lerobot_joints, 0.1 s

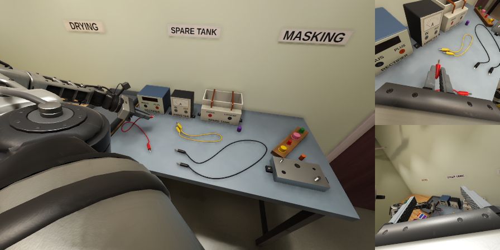R joints 94 17 -40 123 -110 60 49, 291 100 578, 27 96 -7, 95 -27 -14, 110. L joints 72 116 -112 91 -9 38 -103, 280 576 92, 73 -26 -64, -33 -94 0, 11. Torso joints 438. Base. Head 50 42. Camera 94 64 498, 48 57 -67, 77 -64 0
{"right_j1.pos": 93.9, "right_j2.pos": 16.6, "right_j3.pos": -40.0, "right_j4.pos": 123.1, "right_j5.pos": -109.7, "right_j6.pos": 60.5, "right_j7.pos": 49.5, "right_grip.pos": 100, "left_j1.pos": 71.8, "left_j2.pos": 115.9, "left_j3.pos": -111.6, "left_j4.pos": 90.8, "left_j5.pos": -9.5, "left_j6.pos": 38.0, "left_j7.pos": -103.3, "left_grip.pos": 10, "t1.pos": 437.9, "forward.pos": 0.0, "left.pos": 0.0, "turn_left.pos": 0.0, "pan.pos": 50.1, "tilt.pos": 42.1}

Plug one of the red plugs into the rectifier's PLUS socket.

{"right_j1.pos": 93.9, "right_j2.pos": 16.6, "right_j3.pos": -39.9, "right_j4.pos": 123.2, "right_j5.pos": -109.6, "right_j6.pos": 60.5, "right_j7.pos": 49.5, "right_grip.pos": 100, "left_j1.pos": 71.1, "left_j2.pos": 116.4, "left_j3.pos": -111.0, "left_j4.pos": 94.1, "left_j5.pos": -7.4, "left_j6.pos": 28.5, "left_j7.pos": -99.0, "left_grip.pos": 0, "t1.pos": 437.9, "forward.pos": -0.1, "left.pos": 0.0, "turn_left.pos": 0.0, "pan.pos": 50.0, "tilt.pos": 42.0}
